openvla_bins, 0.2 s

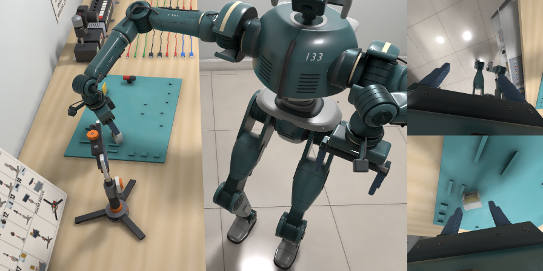R -324 -35 1365, 22 58 79, -53 -61 59, 60. L 313 92 851, 0 70 71, -85 -38 37, 110. Base. Camera 1025, 0 -70 -71

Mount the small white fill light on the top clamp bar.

132 131 131 127 129 129 139 128 128 128 128 128 128 255 128 128 128
